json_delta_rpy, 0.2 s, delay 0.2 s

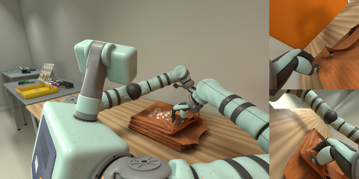R 493 -42 120, 0 7 -100, -3 100 7, 4, tips 12 34 103, 17 50 105, 2 52 106. L 713 3 120, 0 0 -100, -28 96 0, 0, tips 17 -37 103, 18 -50 106, 6 -45 104. Base. Camera 18 -383 437, 57 78 -27, 80 -60 -4

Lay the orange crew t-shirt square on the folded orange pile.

{"right": {"position": {"x": -0.9, "y": -0.3, "z": -11.7}, "grip": 0.00}, "left": {"position": {"x": 0.1, "y": -0.6, "z": -12.2}}}
